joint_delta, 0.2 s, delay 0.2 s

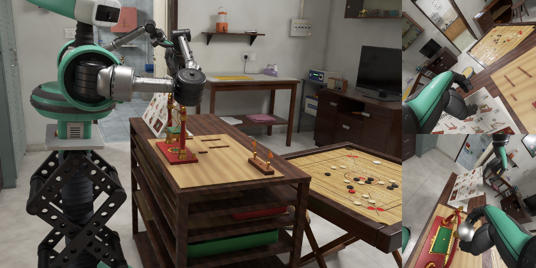R joints 87 16 -63 102 81 -80 9, 396 115 319, 1 -1 -100, 28 96 -1, 46, tips 16 15 124, 24 76 125, 6 76 125, -10 43 56, -22 42 51. L joints 54 84 -22 110 80 -80 23, 474 398 356, 8 -1 -100, -100 0 -8, 36, tips 15 -21 124, 24 -73 126, 7 -72 125, -10 -40 66, -21 -39 60. Torso joints 302. Base. Camera -61 -1365 563, 35 89 -29, 94 -35 3

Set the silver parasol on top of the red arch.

R489504493507491508501485t500513498i499494499m500493498r500500500l500500500 L500500500500500500500499t500501500i500500500m500500500r500500500l501500499 B500500500
